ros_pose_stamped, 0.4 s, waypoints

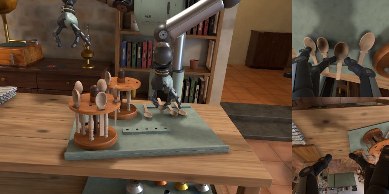R 521 -297 281, 38 20 -90, -41 91 3, 44, tips 0 -32 144, 23 103 129, 0 30 147, -23 103 129. L 465 176 60, -17 -1 -99, 49 -87 -8, 18, tips 0 18 145, 23 -80 144, 0 -17 146, -23 -85 142. Base. Camera 1376 484 451, -86 -36 -35, -41 91 6
right_pose: {position: {x: 0.5207, y: -0.2971, z: 0.2813}, orientation: {x: -0.204, y: 0.954, z: 0.059, w: 0.213}}
right_gripper: {position: 0.0440}
right_thumb: {thumb_x: 0.0000, thumb_y: -0.0315, thumb_z: 0.1444}
right_index: {index_x: 0.0230, index_y: 0.1027, index_z: 0.1291}
right_middle: {middle_x: 0.0000, middle_y: 0.0302, middle_z: 0.1466}
right_ring: {ring_x: -0.0230, ring_y: 0.1028, ring_z: 0.1289}
left_pose: {position: {x: 0.4649, y: 0.1762, z: 0.0602}, orientation: {x: -0.963, y: -0.256, z: 0.084, w: 0.019}}
left_gripper: {position: 0.0175}
left_thumb: {thumb_x: 0.0000, thumb_y: 0.0183, thumb_z: 0.1445}
left_index: {index_x: 0.0230, index_y: -0.0802, index_z: 0.1442}
left_middle: {middle_x: 0.0000, middle_y: -0.0169, middle_z: 0.1457}
left_ring: {ring_x: -0.0230, ring_y: -0.0850, ring_z: 0.1422}
base: {forward: 0.0000, left: 0.0000, turn_left: 0.000}

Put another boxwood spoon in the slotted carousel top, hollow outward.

right_pose: {position: {x: 0.5208, y: -0.2971, z: 0.2813}, orientation: {x: -0.204, y: 0.954, z: 0.059, w: 0.213}}
right_gripper: {position: 0.0442}
right_thumb: {thumb_x: 0.0000, thumb_y: -0.0320, thumb_z: 0.1443}
right_index: {index_x: 0.0230, index_y: 0.1028, index_z: 0.1293}
right_middle: {middle_x: 0.0000, middle_y: 0.0303, middle_z: 0.1465}
right_ring: {ring_x: -0.0230, ring_y: 0.1027, ring_z: 0.1290}
left_pose: {position: {x: 0.4892, y: 0.1821, z: 0.0889}, orientation: {x: -0.938, y: -0.339, z: 0.060, w: 0.027}}
left_gripper: {position: 0.0026}
left_thumb: {thumb_x: 0.0000, thumb_y: 0.0116, thumb_z: 0.1422}
left_index: {index_x: 0.0230, index_y: -0.0778, index_z: 0.1453}
left_middle: {middle_x: 0.0000, middle_y: -0.0066, middle_z: 0.1421}
left_ring: {ring_x: -0.0230, ring_y: -0.0813, ring_z: 0.1437}
